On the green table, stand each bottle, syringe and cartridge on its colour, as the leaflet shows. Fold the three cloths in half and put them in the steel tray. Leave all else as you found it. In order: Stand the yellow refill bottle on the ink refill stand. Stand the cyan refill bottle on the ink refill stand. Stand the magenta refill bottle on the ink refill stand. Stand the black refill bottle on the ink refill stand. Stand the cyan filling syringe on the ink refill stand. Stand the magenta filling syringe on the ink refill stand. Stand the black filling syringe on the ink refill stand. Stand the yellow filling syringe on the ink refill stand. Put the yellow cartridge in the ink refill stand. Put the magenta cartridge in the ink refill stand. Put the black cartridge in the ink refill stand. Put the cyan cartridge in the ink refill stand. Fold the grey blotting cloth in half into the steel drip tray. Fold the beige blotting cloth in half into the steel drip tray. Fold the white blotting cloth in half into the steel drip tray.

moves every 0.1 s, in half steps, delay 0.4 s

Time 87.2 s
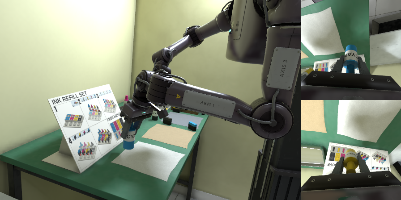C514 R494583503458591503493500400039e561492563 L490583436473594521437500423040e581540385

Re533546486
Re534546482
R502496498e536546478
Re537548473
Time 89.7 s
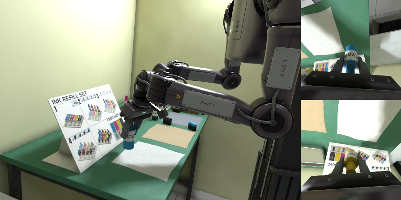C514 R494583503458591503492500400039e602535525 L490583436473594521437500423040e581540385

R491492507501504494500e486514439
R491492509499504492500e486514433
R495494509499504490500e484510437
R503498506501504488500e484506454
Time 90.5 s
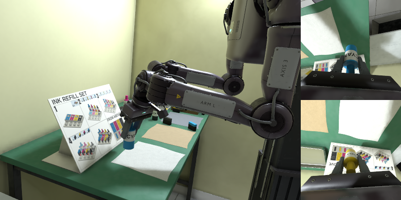C514 R491581505467594504489500401039e599540504 L490583436473594522437500423040e581540385

R519504490499500492500
R517502488499498494500e499500504
R513500488500498496500e497500508
hold
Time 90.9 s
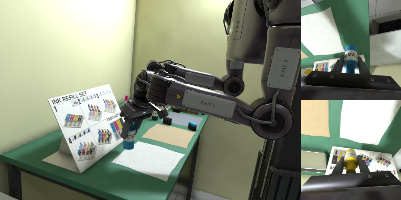C514 R494582505475597503488500401039e598540501 L490583436473594522437500423040e581540385

R504498498
hold
hold
hold
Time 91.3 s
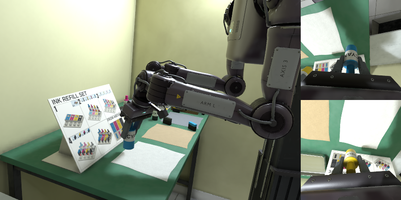C514 R497583502479598502489499401039e598540502 L490583436473594522437500423040e581540385

R502498500
hold
R502498502
hold
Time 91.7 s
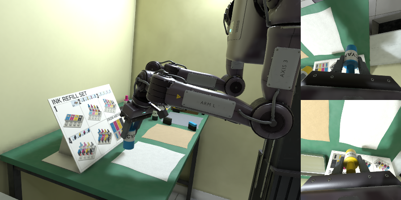C514 R497583503479598502489500401039e598540502 L490583436473594522437500423040e581540385

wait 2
B501497499
B503492497
R502498502 B505485494
B507478491
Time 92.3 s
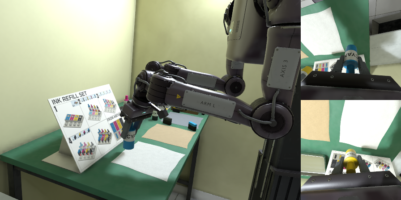C514 R497583503479598502489500401039e598540502 L490583436473594522437500423040e581540385

B509471489
B511465487
B513460485
B514455482
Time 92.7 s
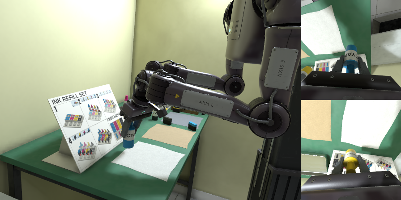C514 R497583508479598503488500401039e598540508 L489583441473594522436500423040e579540392

B515451480
B517447479
B518443478
B519439477
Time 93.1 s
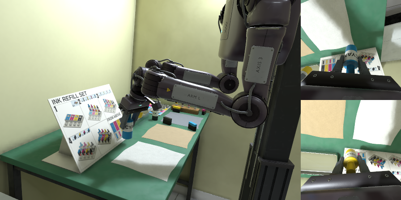C514 R496583530479598503484500401039e597540527 L485583464474594523432500426040e573540411

B519437476
L502498502500500500500 B519437475
B519436475
B520436475
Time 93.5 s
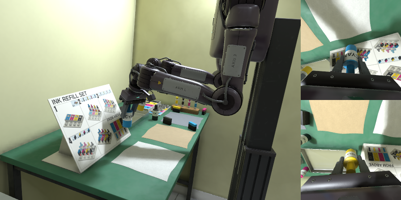C514 R498583562480598505477500403039e598540553 L482583496476594525428500431040e566540439

B520437475
L502498500 B519439476
B518441477
B517444478
